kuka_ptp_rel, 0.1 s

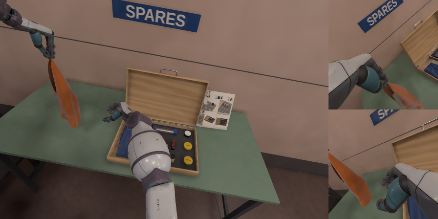R joints 116 58 -95 107 131 -31 18, 689 -59 308, -35 74 -57, 90 43 0, 49, tips 21 24 153, 30 93 154, 6 93 154. L joints 152 58 -93 115 85 -93 65, 647 254 547, 0 1 -100, -98 -18 0, 0, tips 21 -54 152, 31 -66 156, 7 -52 149. Torso joints 456. Base. Camera 296 -562 928, 67 31 -67, 52 -84 13

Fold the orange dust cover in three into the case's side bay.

L: GRIP(0.5)
